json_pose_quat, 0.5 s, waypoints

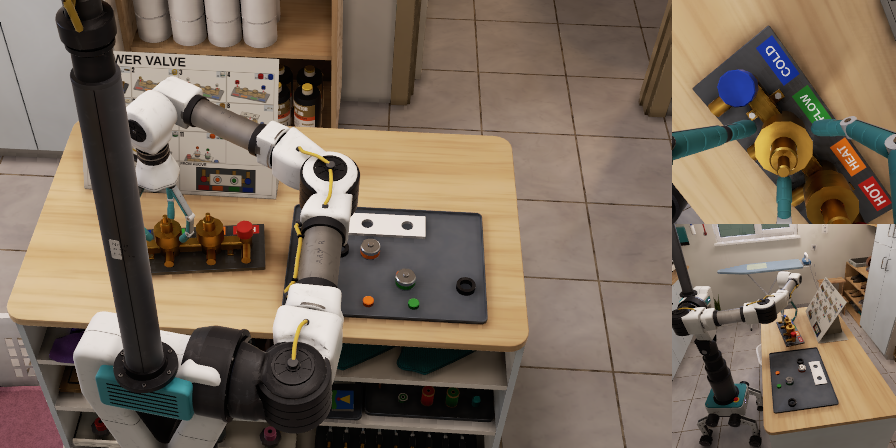R 505 179 72, 0 0 -100, 64 -77 0, 61, tips 0 -37 199, 32 19 200, -32 19 199. Base. Camera -690 -415 1495, 66 14 -74, 21 -98 1
{"arm": {"position": [0.505, 0.179, 0.072], "rotation": [0.001, 0.941, 0.338, -0.002], "gripper": 0.061, "thumb": [0.000, -0.037, 0.199], "index": [0.032, 0.019, 0.200], "middle": [-0.032, 0.019, 0.199]}, "base": [0.000, 0.000, 0.000]}

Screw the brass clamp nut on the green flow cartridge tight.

{"arm": {"rotation": [0.000, 0.944, 0.329, -0.002], "gripper": 0.035, "thumb": [0.000, -0.017, 0.195], "index": [0.007, 0.004, 0.194], "middle": [-0.008, 0.005, 0.194]}}
